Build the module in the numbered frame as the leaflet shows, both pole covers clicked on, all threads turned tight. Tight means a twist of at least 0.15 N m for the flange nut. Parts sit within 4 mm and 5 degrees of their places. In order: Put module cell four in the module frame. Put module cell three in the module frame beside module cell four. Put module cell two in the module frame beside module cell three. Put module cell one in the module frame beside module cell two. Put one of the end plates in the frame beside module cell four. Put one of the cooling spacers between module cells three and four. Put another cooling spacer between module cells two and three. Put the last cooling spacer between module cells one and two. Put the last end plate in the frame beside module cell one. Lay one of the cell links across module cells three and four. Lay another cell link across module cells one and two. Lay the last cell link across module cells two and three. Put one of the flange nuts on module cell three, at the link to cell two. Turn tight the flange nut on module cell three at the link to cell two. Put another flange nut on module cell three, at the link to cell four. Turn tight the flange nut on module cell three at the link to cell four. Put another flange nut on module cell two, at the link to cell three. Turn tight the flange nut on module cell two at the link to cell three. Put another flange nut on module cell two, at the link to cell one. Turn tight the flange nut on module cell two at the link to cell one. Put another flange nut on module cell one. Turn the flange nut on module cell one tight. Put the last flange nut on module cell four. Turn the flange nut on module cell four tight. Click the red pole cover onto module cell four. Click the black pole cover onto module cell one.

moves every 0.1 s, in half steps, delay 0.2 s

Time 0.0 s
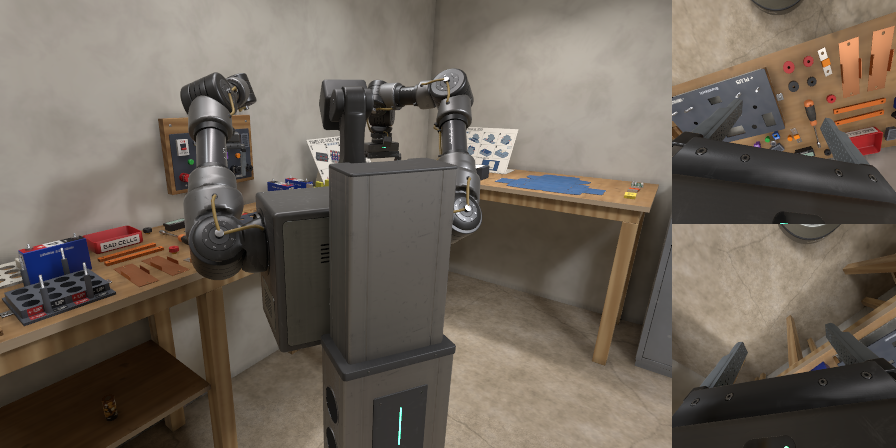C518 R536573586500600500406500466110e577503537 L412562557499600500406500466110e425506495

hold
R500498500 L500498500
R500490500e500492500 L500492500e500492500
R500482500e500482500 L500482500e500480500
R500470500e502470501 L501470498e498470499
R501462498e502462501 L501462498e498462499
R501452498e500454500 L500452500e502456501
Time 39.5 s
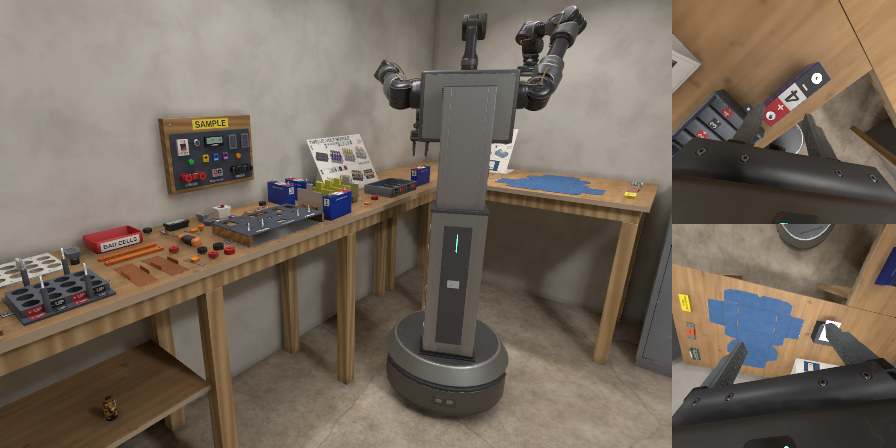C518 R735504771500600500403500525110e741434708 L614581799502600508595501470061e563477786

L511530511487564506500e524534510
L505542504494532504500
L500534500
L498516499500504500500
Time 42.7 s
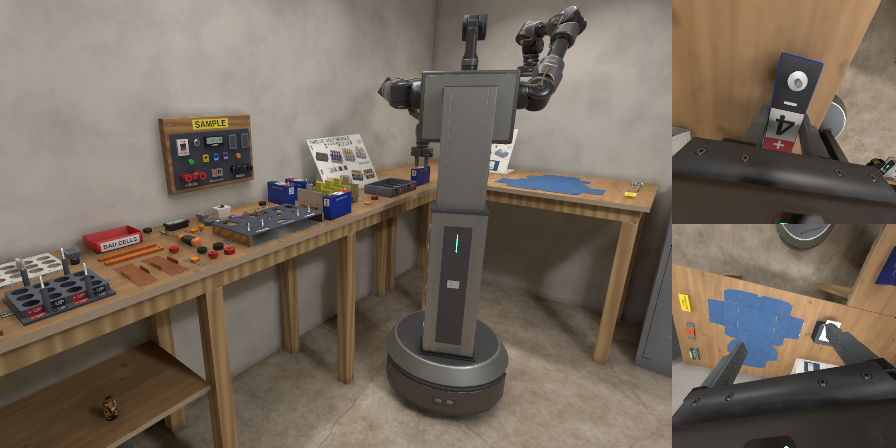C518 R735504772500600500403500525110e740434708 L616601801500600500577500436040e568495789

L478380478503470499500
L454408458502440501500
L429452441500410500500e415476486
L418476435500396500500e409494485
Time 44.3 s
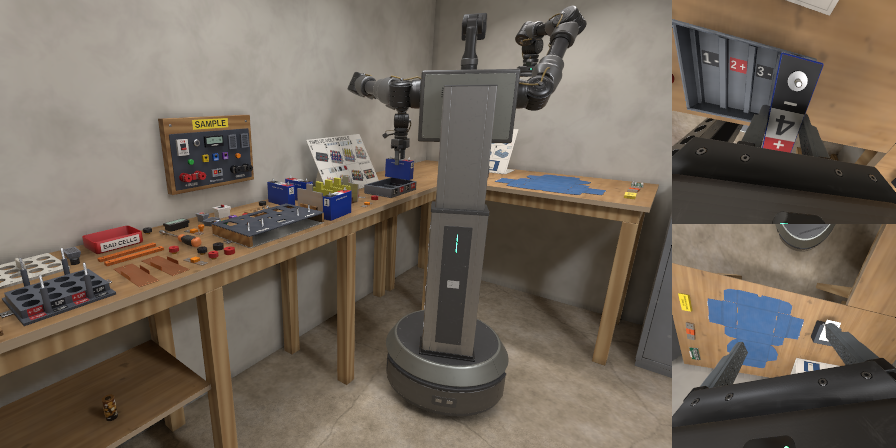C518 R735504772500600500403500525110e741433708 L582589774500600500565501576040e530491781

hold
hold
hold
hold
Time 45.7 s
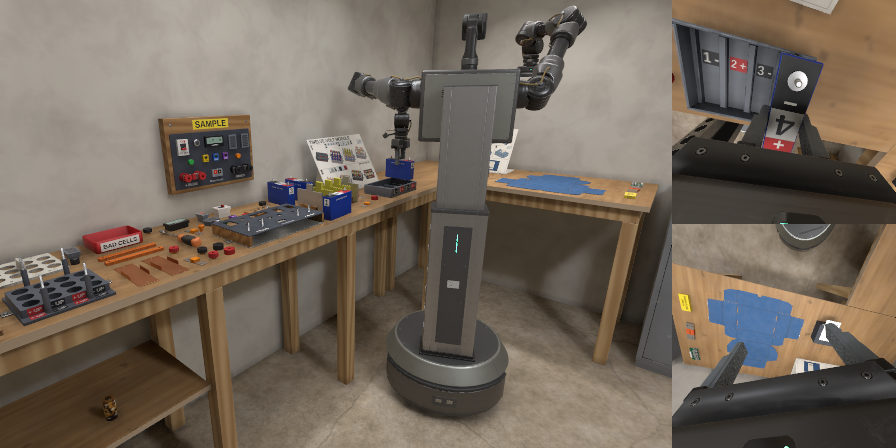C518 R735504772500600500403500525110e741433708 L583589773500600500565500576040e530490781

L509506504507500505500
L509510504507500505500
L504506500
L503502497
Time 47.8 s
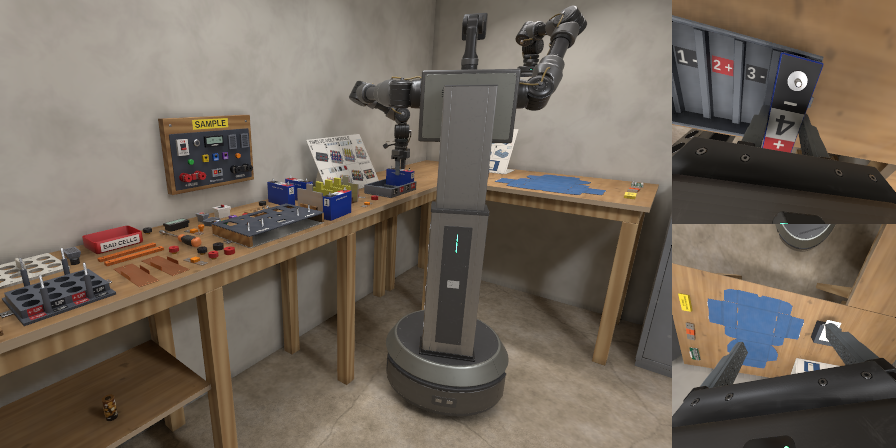C518 R735504772500600500403500525110e741433708 L584602774500600500565500576040e532501782

L501500498500500500506
hold
hold
hold
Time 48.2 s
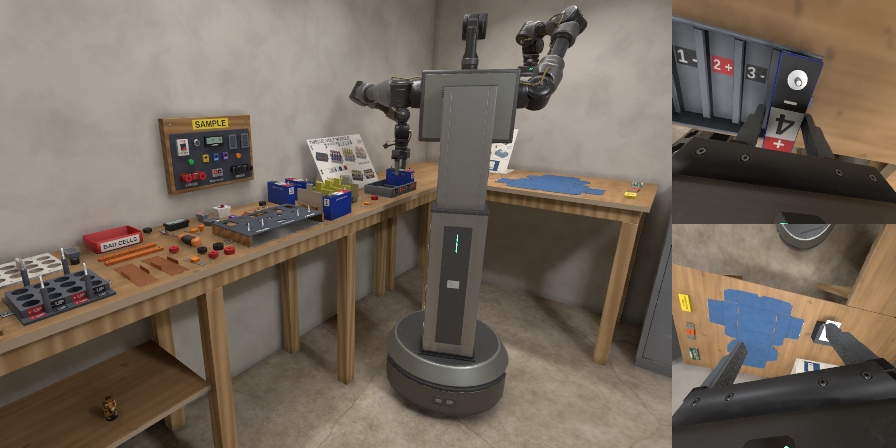C518 R735504771500600500403500525110e741433708 L584602774500600500565500576046e532501782

hold
hold
hold
L500474500
L498444499500498500503e500452496
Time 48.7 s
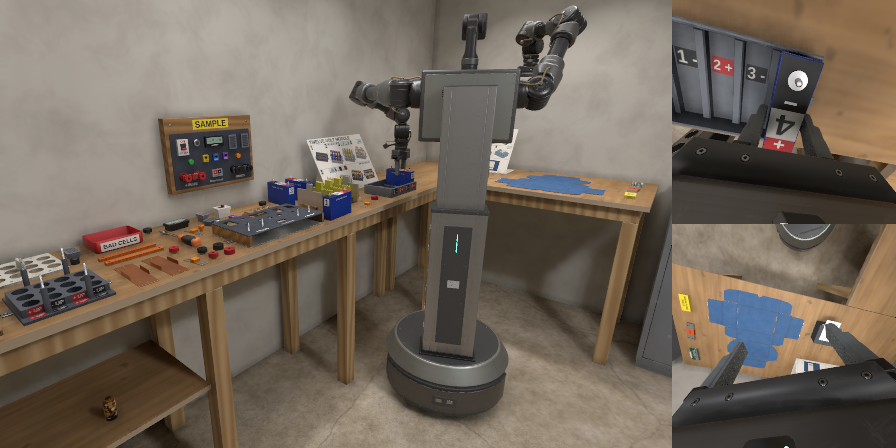C518 R735504771500600500403500525110e741433708 L584602774500600500565500576046e532501782

L493406501502490501500
L485392500500476500510
L468406504500446500500
L452440511499416502504
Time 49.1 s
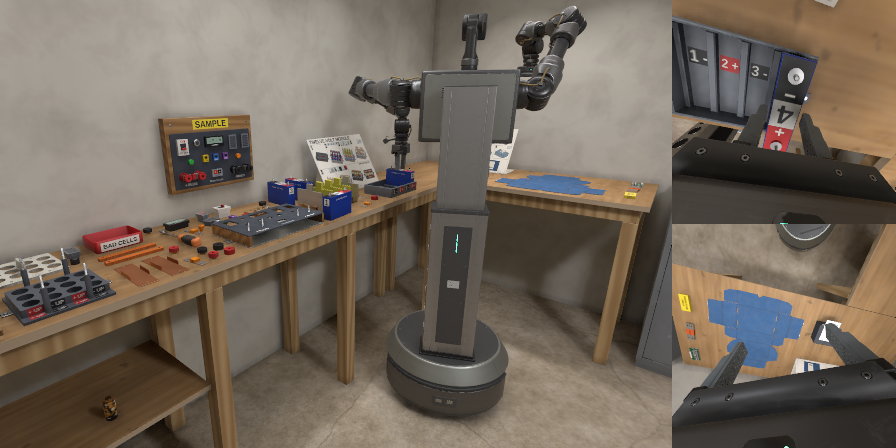C518 R735504772500600500403500525110e740434708 L583590775500600501562499579055e529490780

L445472523499396502500e444482467
L449488536498392499500e456492470
L456496545498390499500
L464498548500392500500
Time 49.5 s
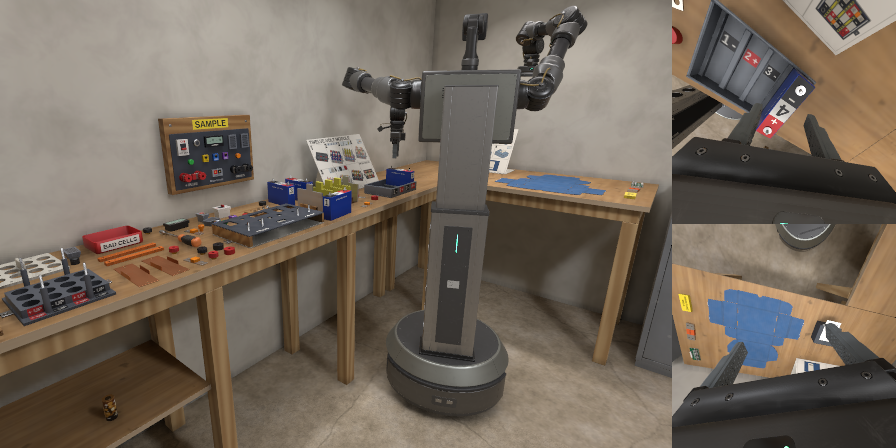C518 R735504771500600500403500525110e741434708 L574579777500600501512499599060e519484773

L467498551500392500500
L468498552500394500503
L470496553500400500500e492498493
L474498548499410502500e496500499
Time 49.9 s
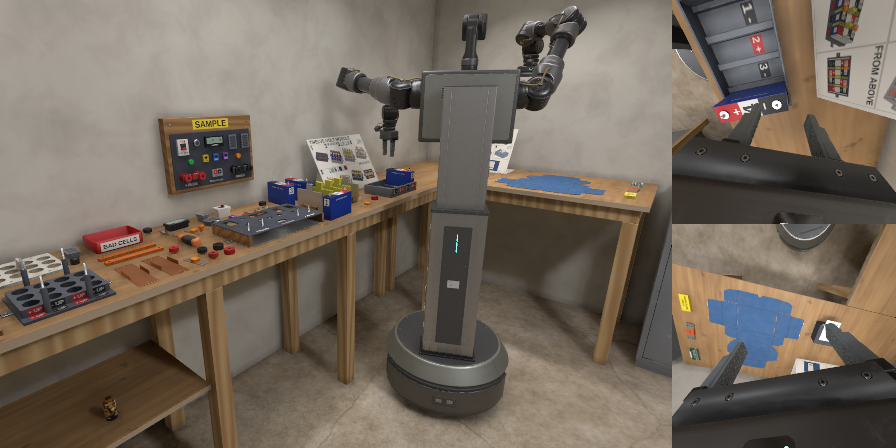C518 R735504771500600500403500525110e741434708 L567579787501600500443500582060e513486770

L479498541501426503500
L486500531500442500500
L493498519502466501500
hold
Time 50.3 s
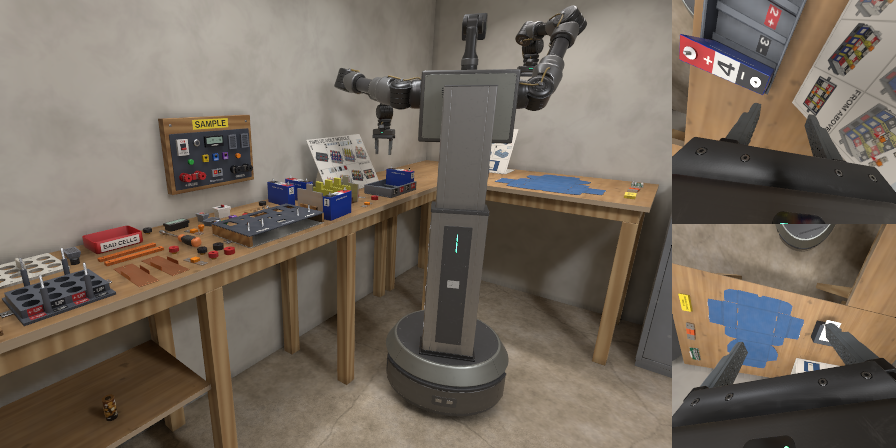C518 R735504771500600500403500525110e741433708 L562579795500600500408500539063e513487770

hold
L500500500500500500500
hold
hold
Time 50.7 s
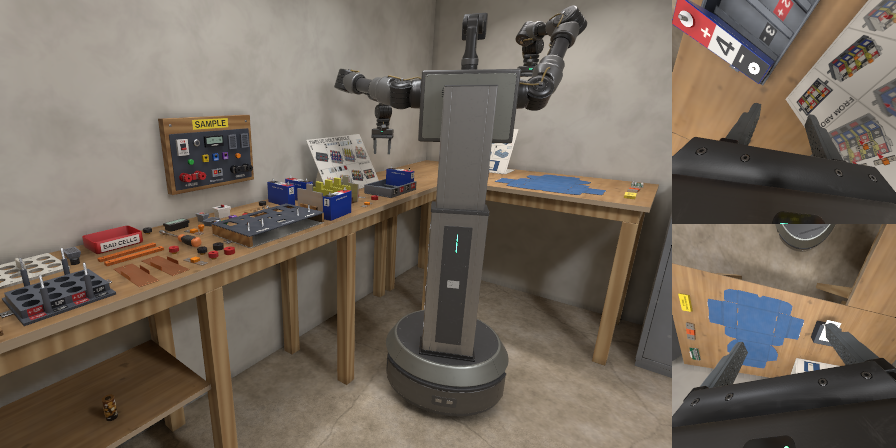C518 R735504771500600500403500525110e741433708 L562579797500600500404500529063e513487770

B500500502
B500500510
B500500522
L496500499 B500500535
R495498502 B500500546
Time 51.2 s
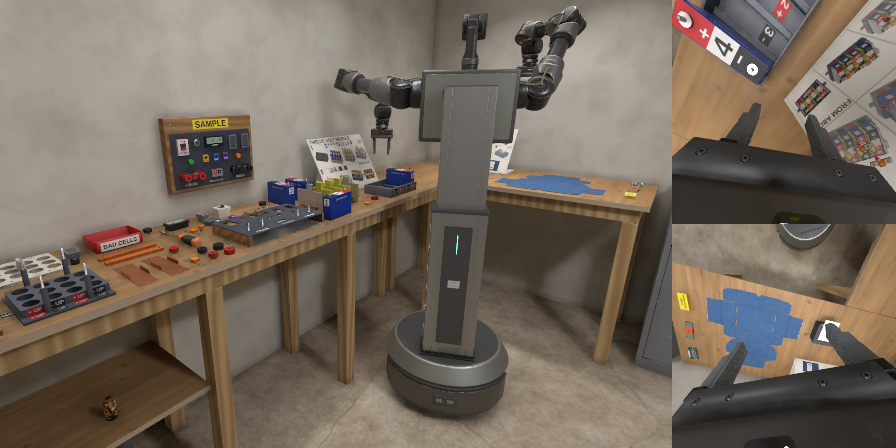C518 R732504774500600500403500523110e739433711 L559578795500600500404500526063e510487767

R493498501 B500500556
L496500499 B500500564
B500500571
R500500500 L499500497 B500500577
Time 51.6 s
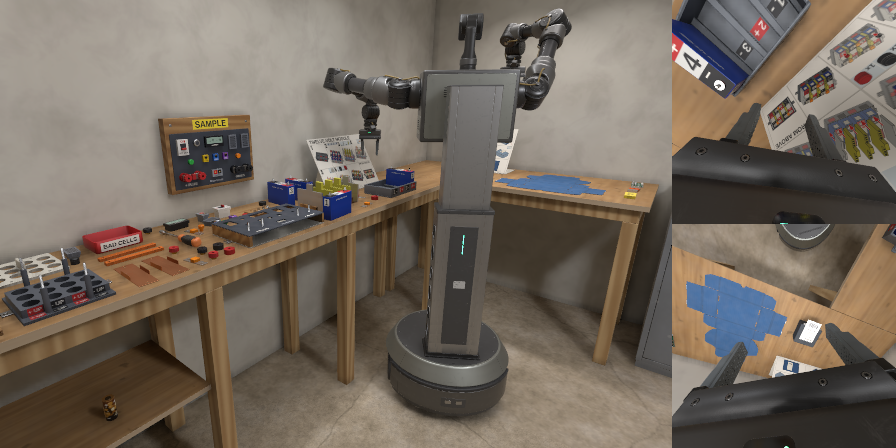C518 R713504789500600500400500508110e730433727 L538579783500600500401500512063e495487748

L499500497 B500500581
B500500582
R498498499 B500500583
B500500582
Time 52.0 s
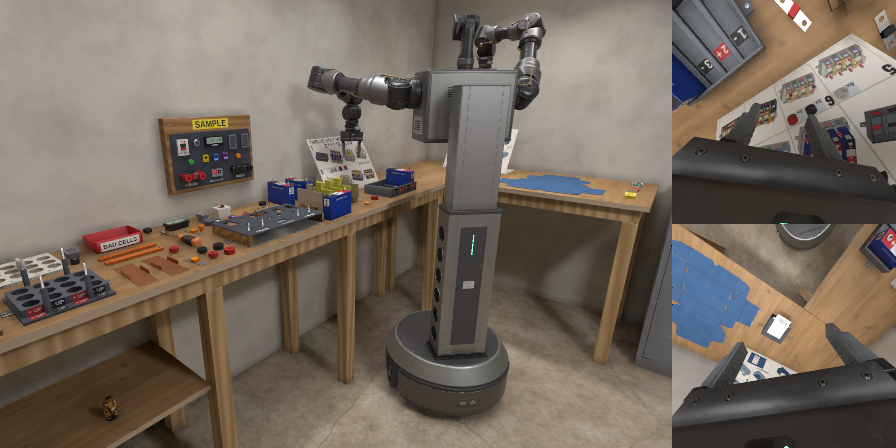C518 R678504807500600500402500482110e713434749 L510579756500600500401500486063e479487715

B500500578
R501500498 B500500571
R503500499 B500500564
B500500555
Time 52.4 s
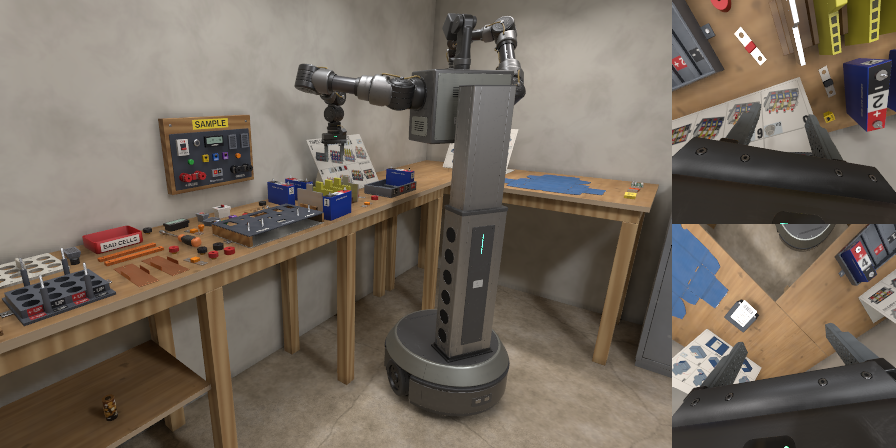C518 R648504814500600500407500463110e690433766 L494579732500600500406500467063e470487681

B500500546
R504500500 L501498503 B500500535
L503498503 B500500523
R504500501 B500500511
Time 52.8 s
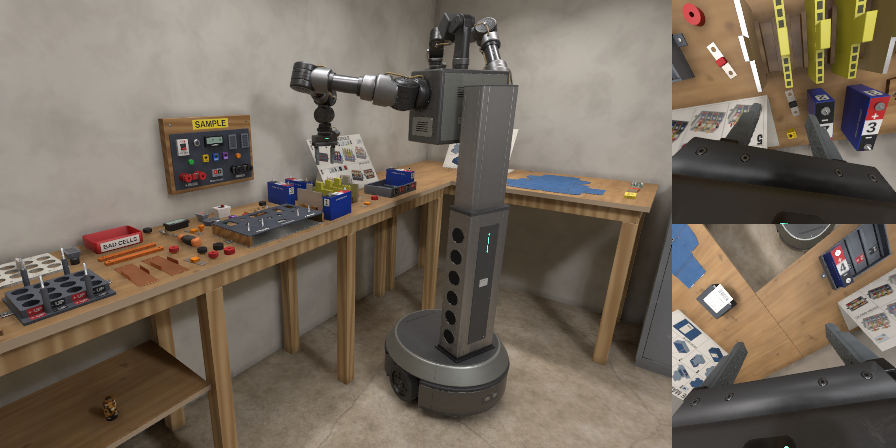C518 R627504815500600500413500451110e676433774 L485579713500600500411500454063e469487659

R506500502
L503500503
hold
hold
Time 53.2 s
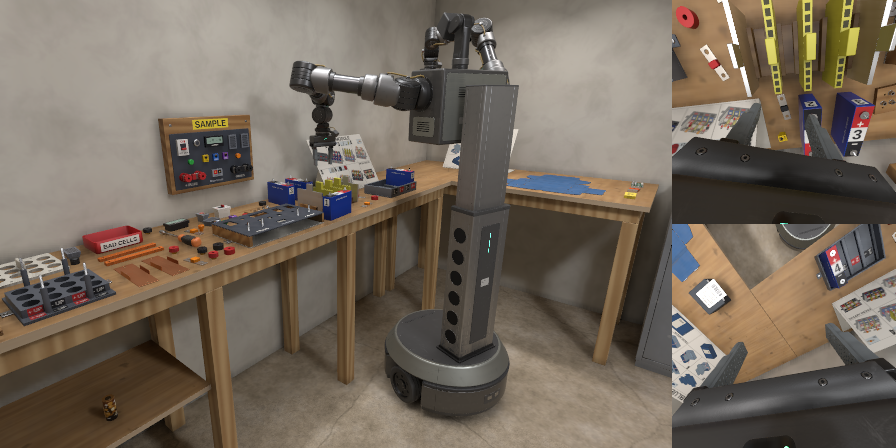C518 R625504815500600500414500449110e674433775 L485579710500600500412500452063e469487656

hold
L477500493500496500500
L453500488500492500500
L422502480500486500500
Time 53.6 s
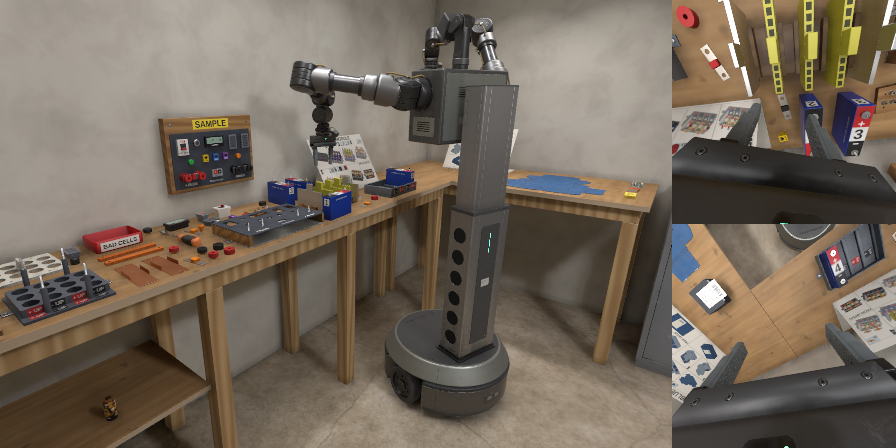C518 R625504815500600500414500449110e674433775 L484579710500600500412500452063e469487656

L401504473500482500500
L385504469500480500500
L379504469500478500500e498504478
L376504470500478500500e499502487
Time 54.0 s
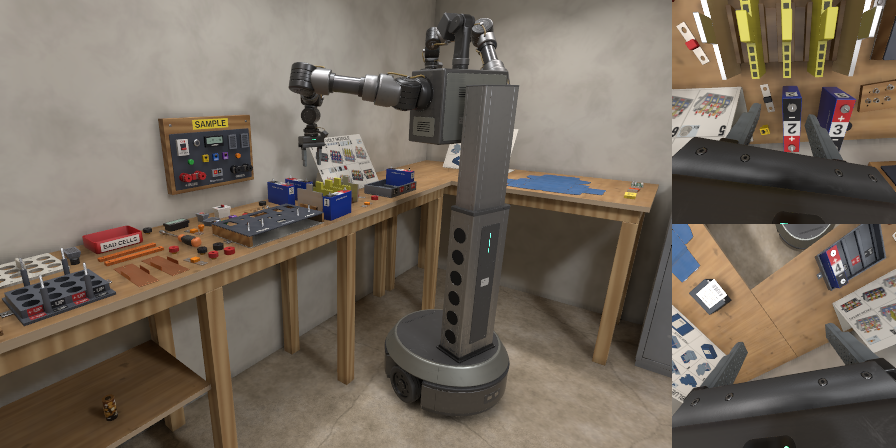C518 R625504815500600500414500449110e674433775 L466579706500600500418500443063e468489649

L378504471499478502500e499506502
L390512473499480502500e499510513
L406522476499484502500
L441536487501490503500
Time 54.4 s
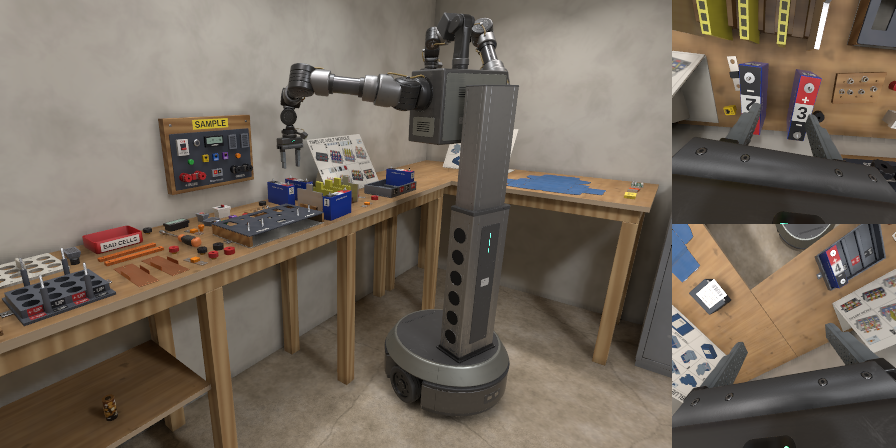C518 R625504815500600500414500449110e674433775 L441581699501600500428500431063e468491649

L474544494
L497532501
L502512501
L502500501500500500500
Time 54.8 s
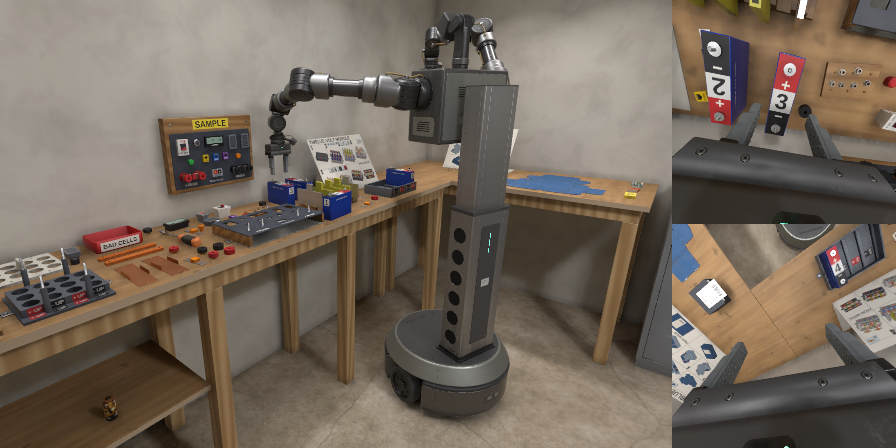C518 R625504815500600500414500449110e674433775 L436588698500600500430500429063e468494651

hold
hold
hold
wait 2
L500500500
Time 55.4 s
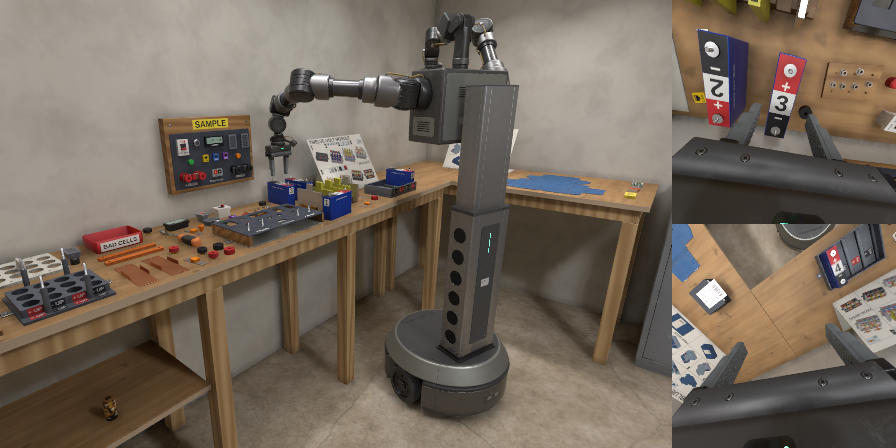C518 R625504815500600500414500449110e674433775 L436588698500600500430500428063e468495652

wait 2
L501522503
L503544503
L503560503
L501560503
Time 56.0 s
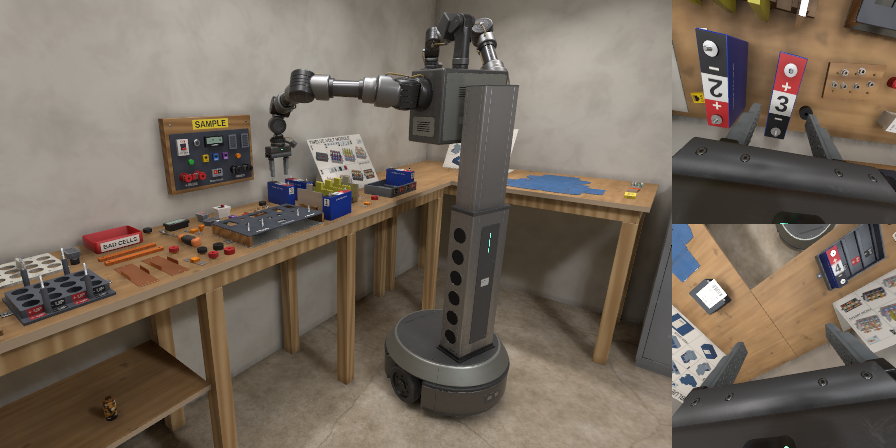C518 R625504815500600500414500449110e674433775 L436592698500600500430500428063e468497653

L502556501
L501546498
L500528500
hold
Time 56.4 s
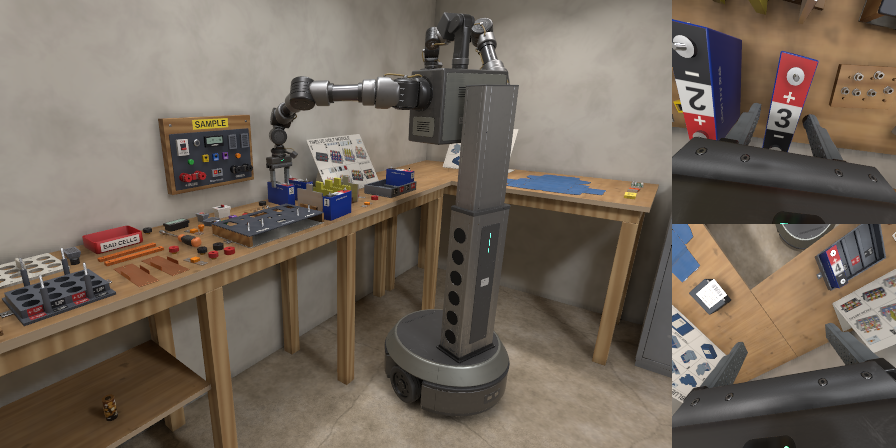C518 R625504815500600500414500449110e674433775 L436603699500600500430500428063e468503655

hold
L502500501500500500460
L501500498500500500460
L501500498500500500460
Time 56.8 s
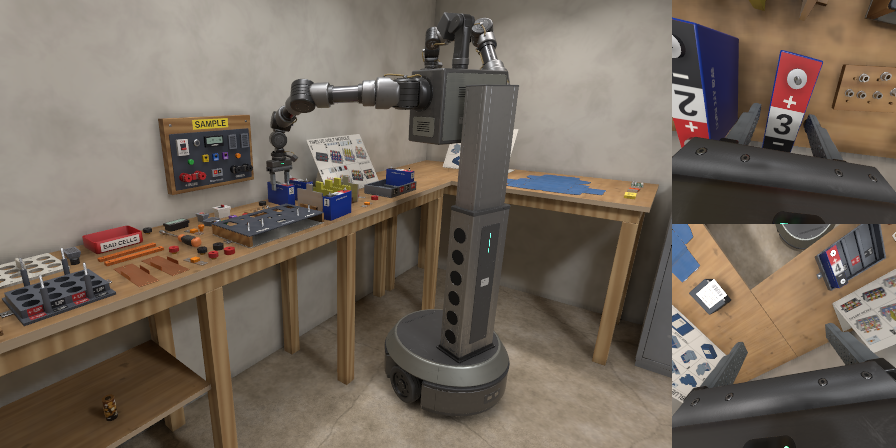C518 R625504815500600500414500449110e674433775 L436604699500600500430500428057e468504656

L501500498500500500460
L500500500500500500460
hold
hold
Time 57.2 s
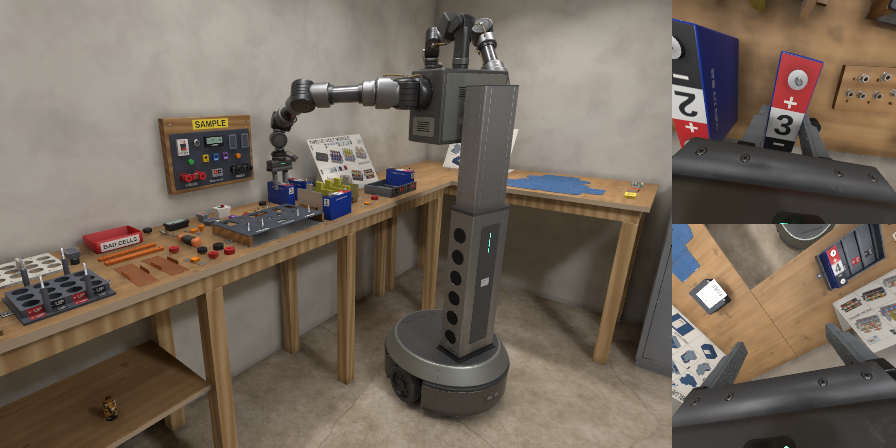C518 R625504815500600500414500449110e674433775 L436604699500600500430500429040e468504655

hold
L500474500
L500444500
L499402502
L504366501
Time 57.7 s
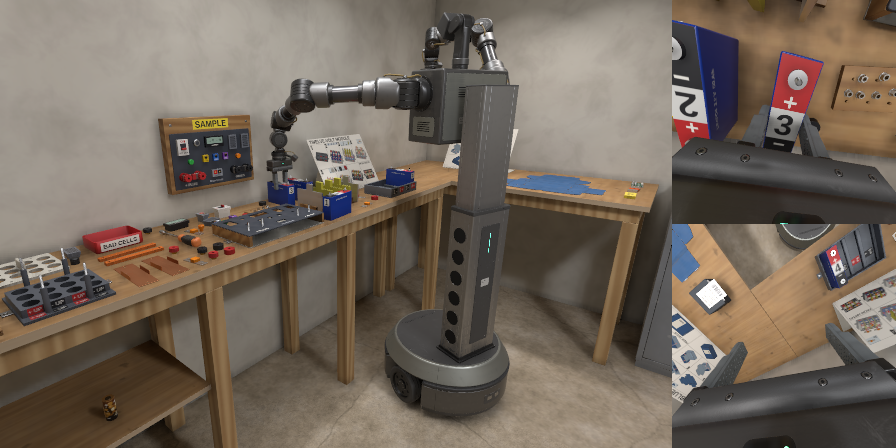C518 R624504815500600500414500449110e674433775 L436601699500600500430500429040e468502654

L512348503502504501500
L521346506502510501500
L548366510502526501500e509426478
L578390516502544501500e512424475
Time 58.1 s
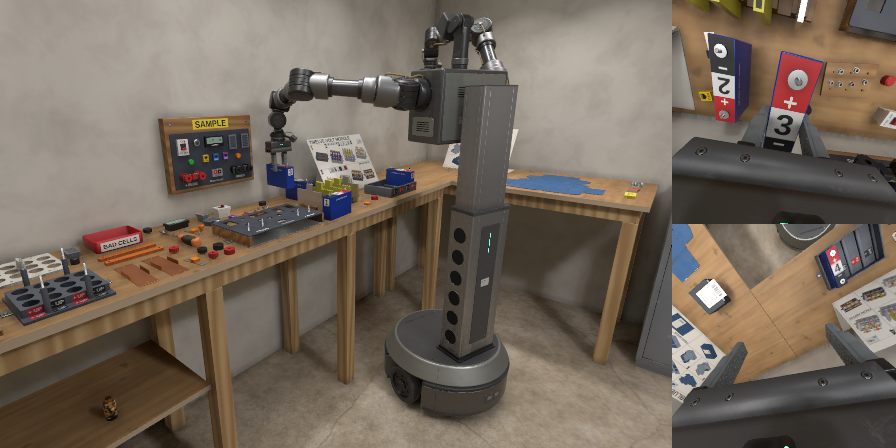C518 R625504815500600500414500449110e674433775 L438573699500600500427500432040e468490649

L610426520500562500500e513434477
L633454523500574500500e510456487
L642478529500580500500e507472505
L643486536500582500500e506476522
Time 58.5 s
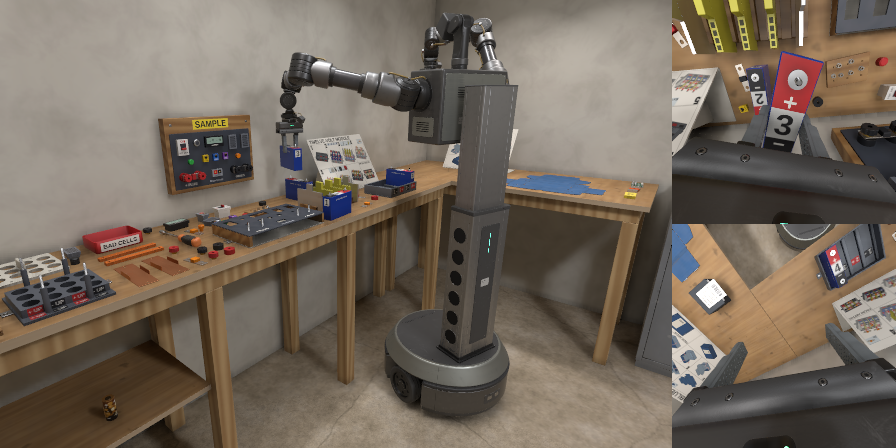C518 R624504815500600500414500449110e674434775 L455562702500600500408500460040e470479645

L640490543500584500500e509478547
L637492546500582500500e513476564
L636490554501584498500e521470582
L634490558501584498500e527470595
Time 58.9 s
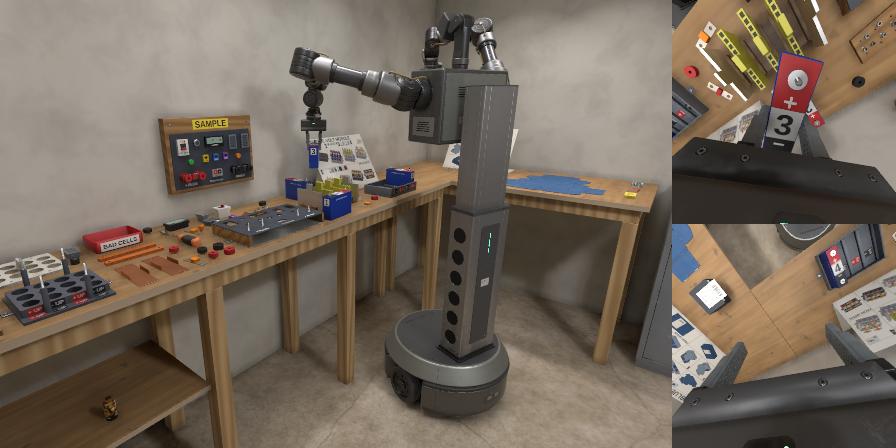C518 R624504815500600500414500449110e674433775 L484562711499600500402499520040e472475652

L633490566501584498500e536470609
L631492572500582500500e545472619
L627492575500582500500e554476623
L627492576501582498500e564478620
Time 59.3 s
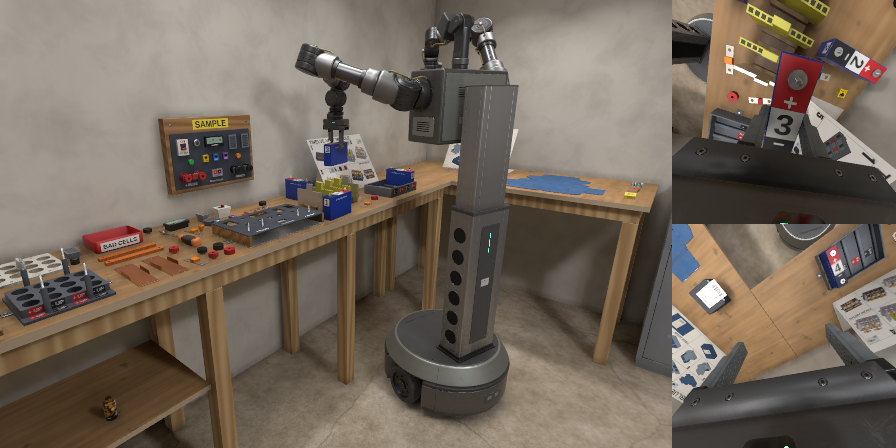C518 R625504815500600500414500449110e674433775 L508561723499600500427500568040e478470672

L625492576501582498500e572484617
L624492573501580498500e582484612
L624490573502580501500e591486607
L622492572502580501500e598484599
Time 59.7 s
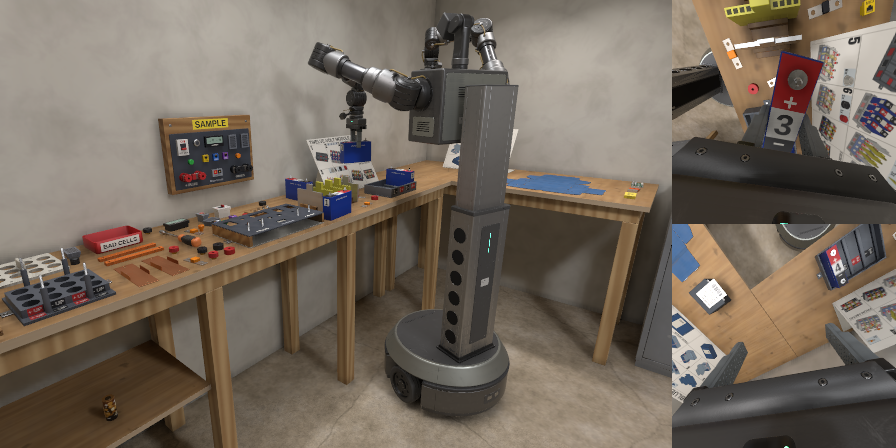C518 R624504816500600500414500449110e674433775 L529561736500600500466500594040e491467695

L622492572500580500500e598500595
L619494573501580498500e601504586
L616500570501576498500e603508578
L608510565501570498500e604508568
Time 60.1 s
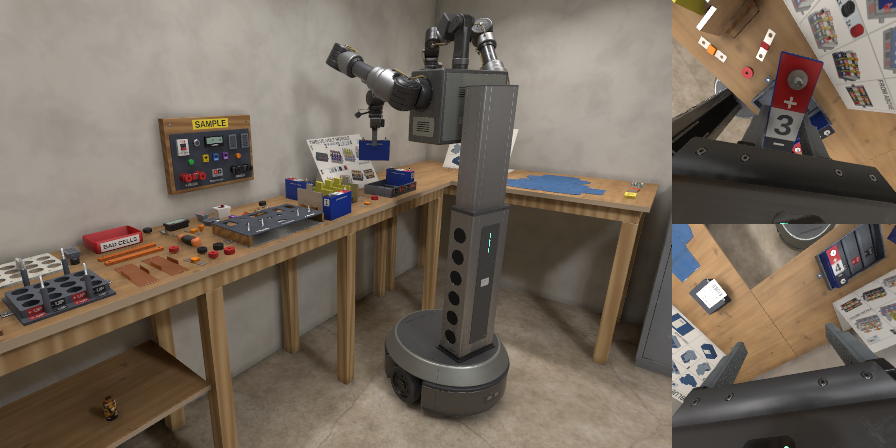C518 R625504816500600500414500449110e674433775 L552561750500600499519501598040e509467714

L589528553500558500500e591520558
L571544543502548501500e575534549
L547560527502532501500e552542538
L527566517501520498500e534546529
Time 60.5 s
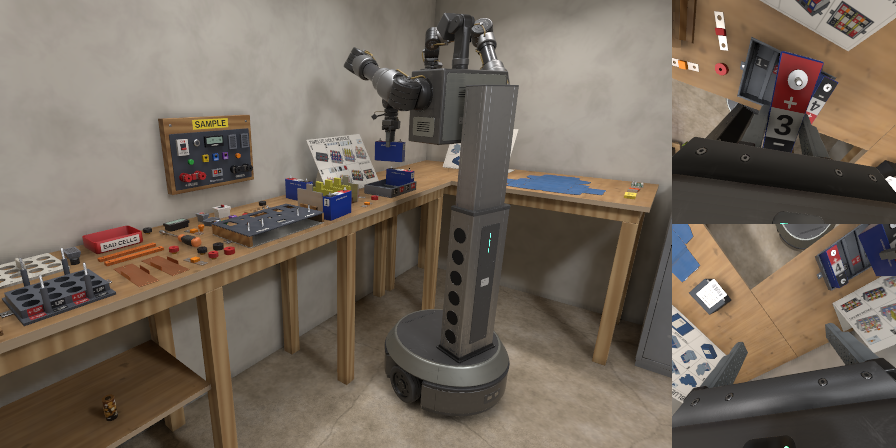C518 R625504816500600500414500449110e674433775 L570567761500600499557501582040e527471726

L510568506501510498500e520546521
L501564503e507548516
L499558497e506546513
L499548497e503542510
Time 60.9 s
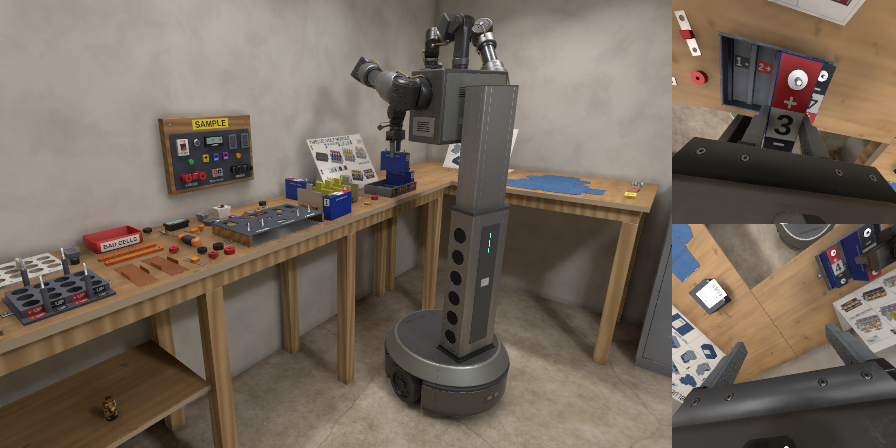C518 R625504816500600500414500449110e674433775 L574581764500600500566500576040e532481731

L499528497e502524505
Le504506501
hold
hold
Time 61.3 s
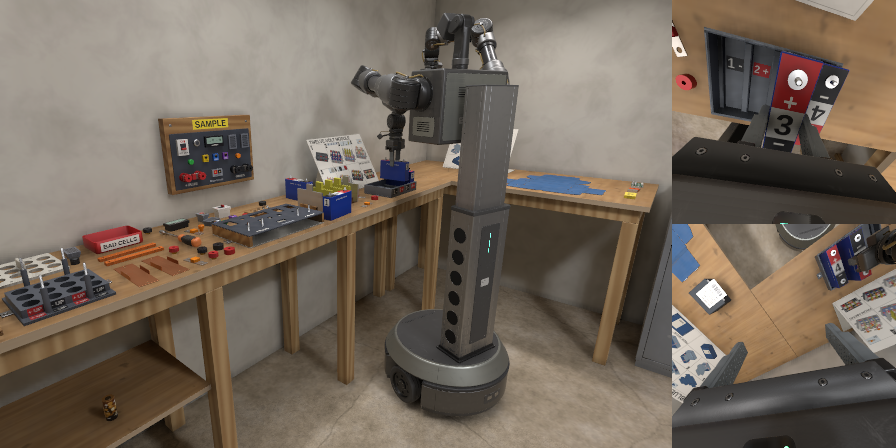C518 R625504816500600500414500449110e674433775 L574589764500600500565500576040e533487732

hold
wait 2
L501498498502500505500
L501504496506500507500
L504508495506500507500
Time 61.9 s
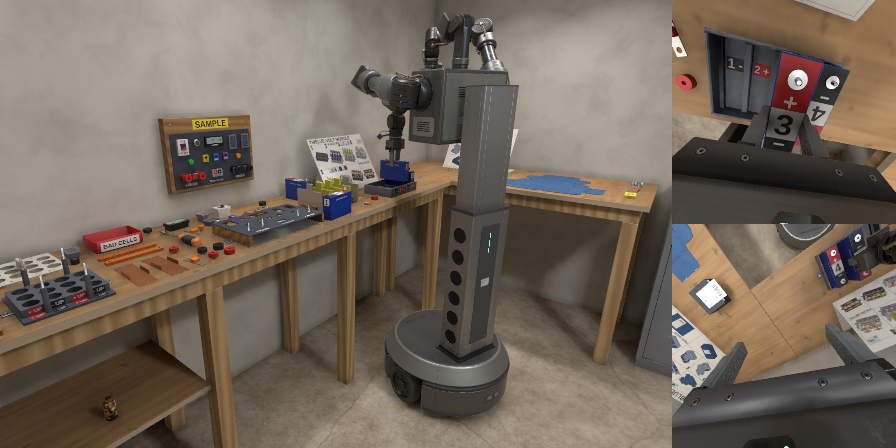C518 R625504816500600500414500449110e674433775 L574589764500600500565500576040e533487732

L504506495
L504502495
L504498495
L504496495
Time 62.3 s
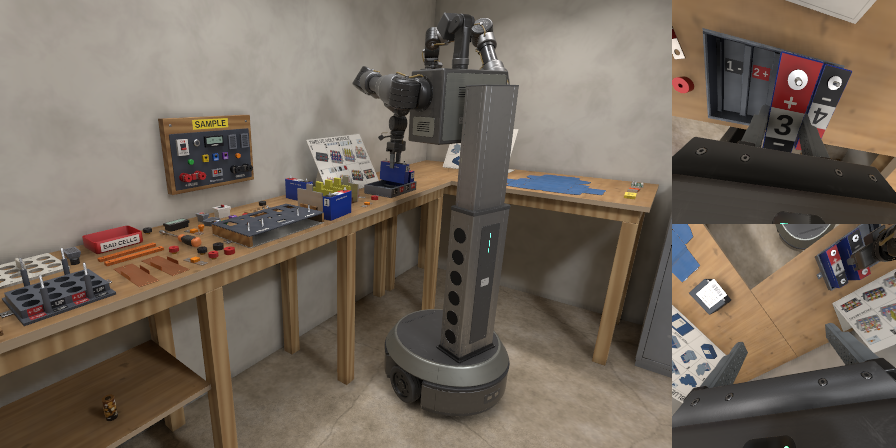C518 R625504816500600500414500449110e674433775 L575592763497600503565500576040e534488733

L503496497
L501498498
L500504500498500499500
L497516501495500496500e497516501
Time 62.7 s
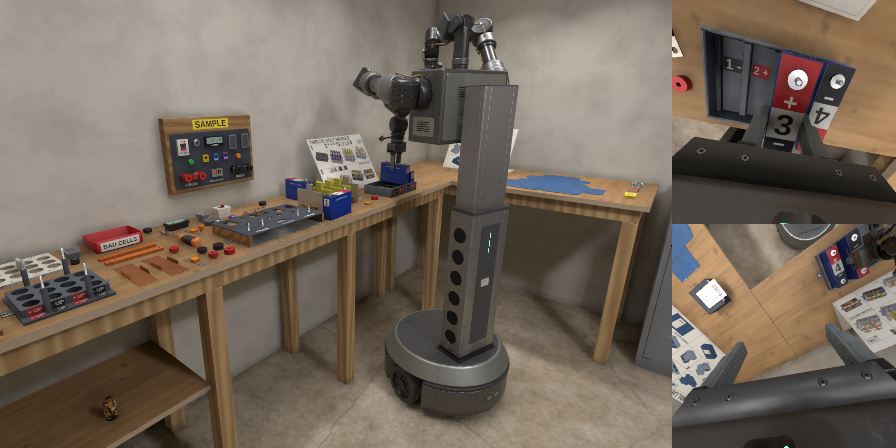C518 R625504816500600500414500449110e674433775 L575593763497600503565500576040e535489733

L495526502494500493500e497524501
L495530502e499526502
L496528499e499524502
L500518500e501510503
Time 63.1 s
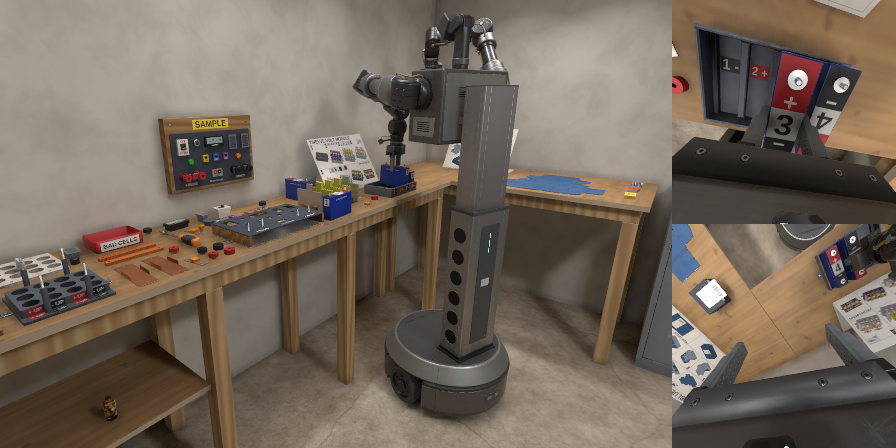C518 R625504816500600500414500449110e674434775 L574598764499600500565501576040e534494733

L501510498
L501500498
L501496498
hold
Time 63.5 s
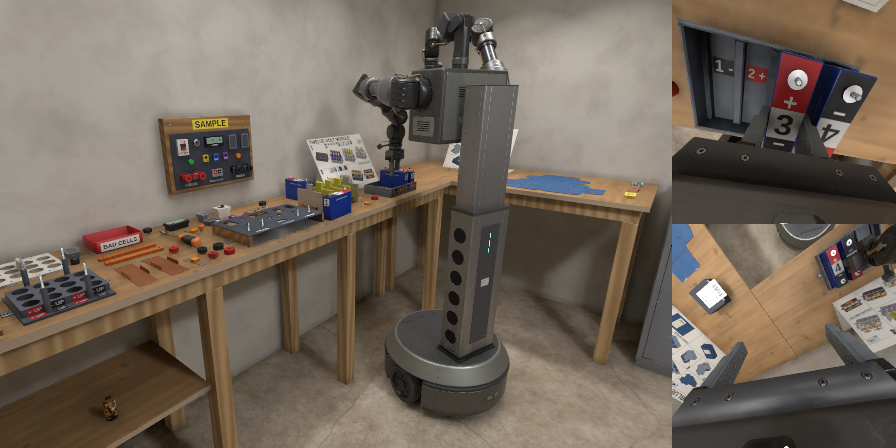C518 R625504816500600500414500449110e674433775 L574602764500600500565500576040e535496734

hold
L501500498500500500510
L501500498500500500506
hold
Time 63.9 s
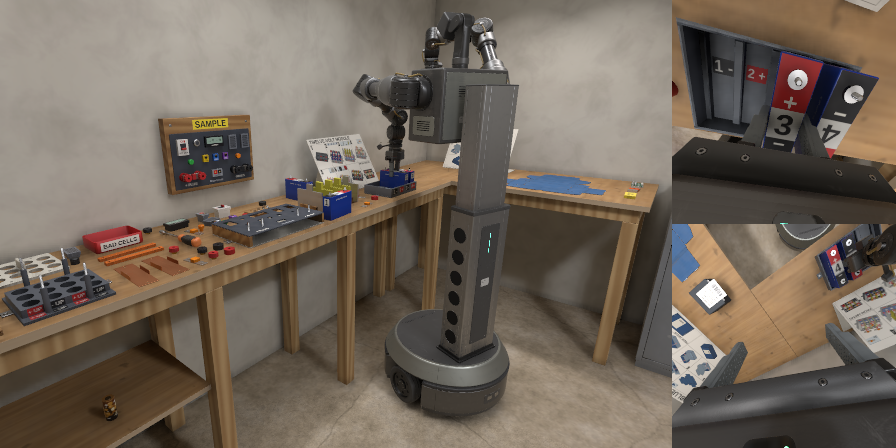C518 R625504815500600500414500449110e674433775 L574602764500600500565500576040e535496734

hold
hold
hold
hold
hold
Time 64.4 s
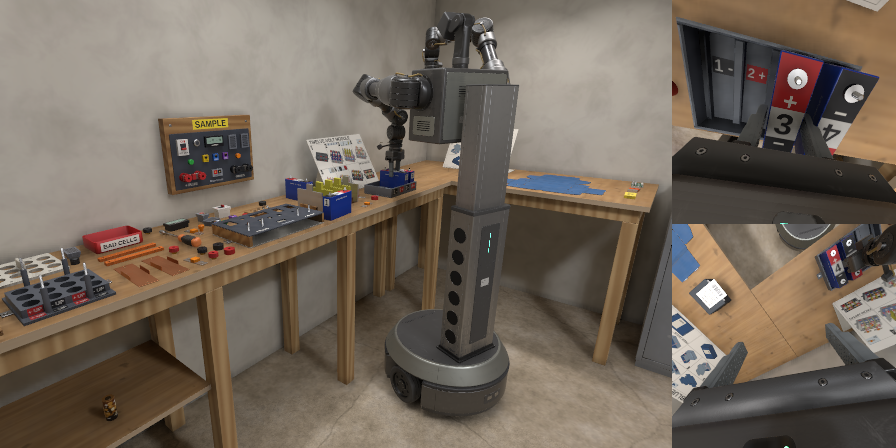C518 R625504815500600500414500449110e674433775 L574602764500600500565500576046e535496734

L500474500
L498442499
L497404501500498500500
L490388494500492500500
L456408480500466500500e451432467
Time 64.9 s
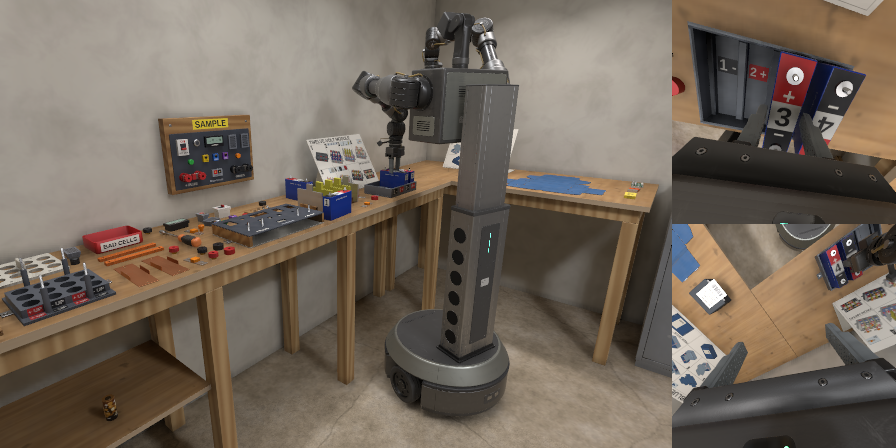C518 R625504816500600500414500449110e674433775 L574593764500600500565500576046e533489733

L413444463500436500503e415462455
L381480453498414499500e389488443
L369494450498406499505
L367500449498404499500
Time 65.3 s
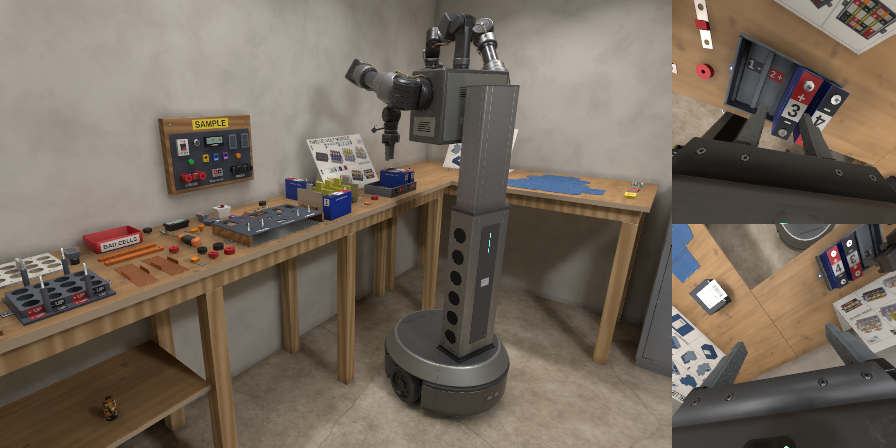C518 R625504815500600500414500449110e674433775 L558580757500600501527499596051e519480725

L372500449500404500500
L372498449499402502500
L373500447499404502503e410506412
L372500449500404500500e422504411
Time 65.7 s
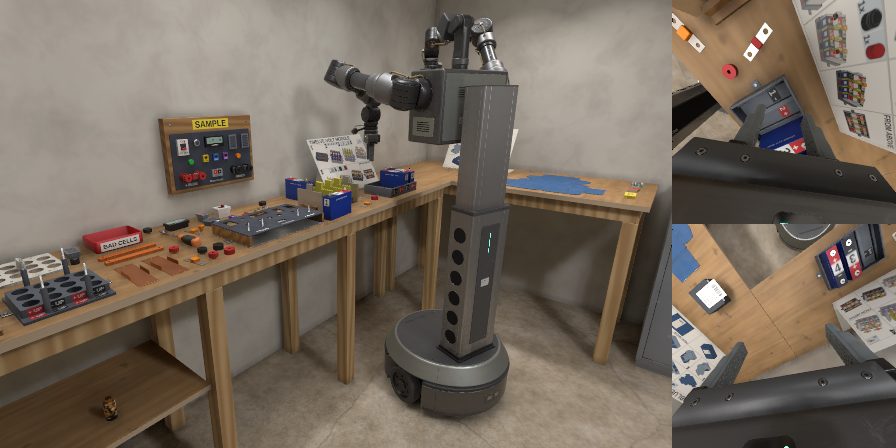C518 R625504815500600500414500449110e674434775 L533580747500600500464500593054e497483710

L370500448500402500500
L370500448500402500500
L370498448500402500504
L372498449499404502500
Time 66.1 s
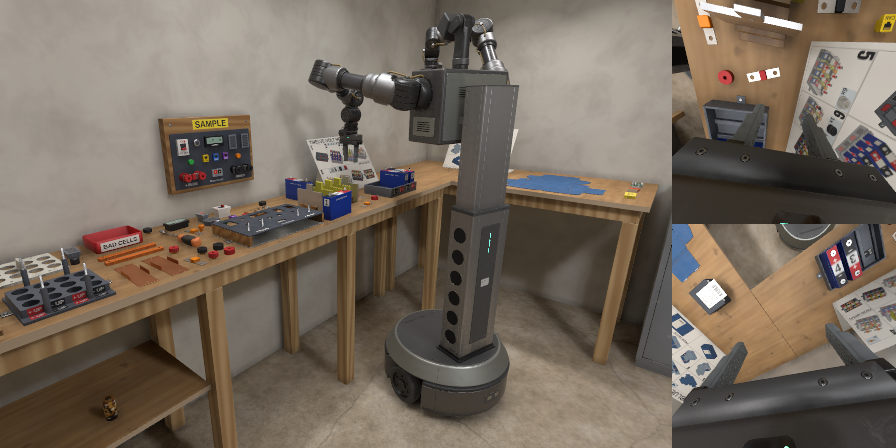C518 R625504815500600500414500449110e674434775 L511580739500600500419500559054e482484691

L369498450497402501500e459512415
L371500451500404500500e468508423
L371500451500404500503
L376500450499406502500
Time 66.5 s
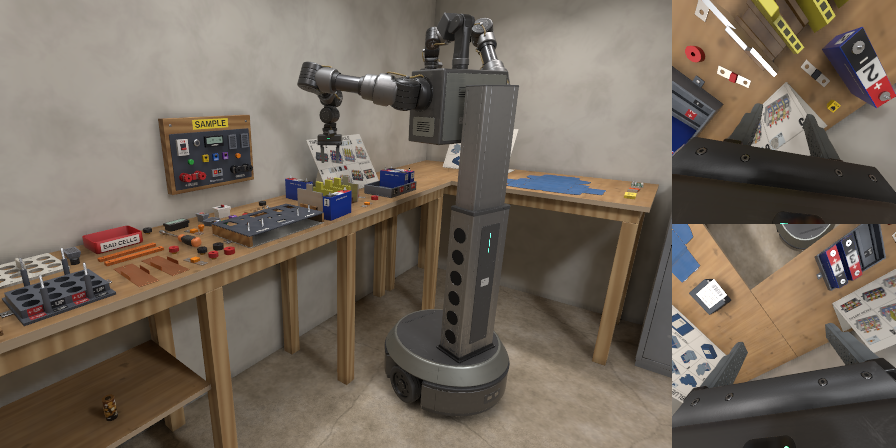C518 R625504815500600500414500449110e674433775 L486580729500600500400500498058e474487674

L377500451499408502500
L389506455499418502500
L407514463500432500500
L441532476499456502500
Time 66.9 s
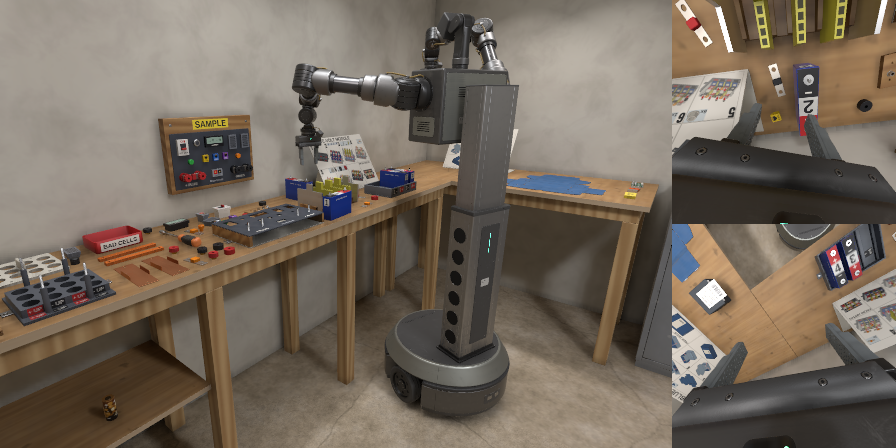C518 R625504815500600500414500449110e674433775 L463580720500600500419500442061e470490663

L474544490499480502500e499520504
L496536499
L501516503502500501500
L502502501502500501500
